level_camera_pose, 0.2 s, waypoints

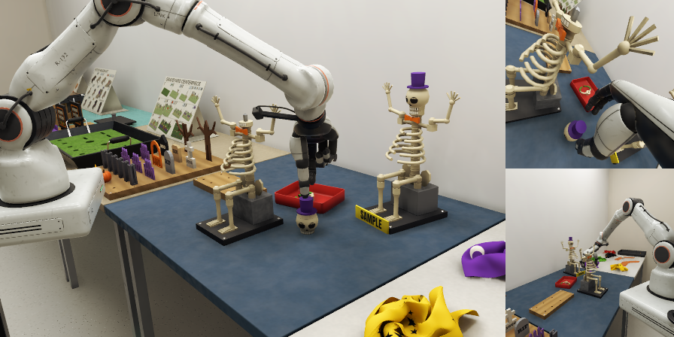R 104 409 1141, -1 100 -1, 17 1 99, 72, tips 21 20 177, 34 113 178, 9 113 178, -14 57 94, -30 55 84. Camera 542, -2 30 95, 100 7 0
R526602535499600499517501599072t500500500i500500500m500500500r500500500l500500500

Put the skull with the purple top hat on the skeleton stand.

R526615535499600499518501598072i500499500l501500499
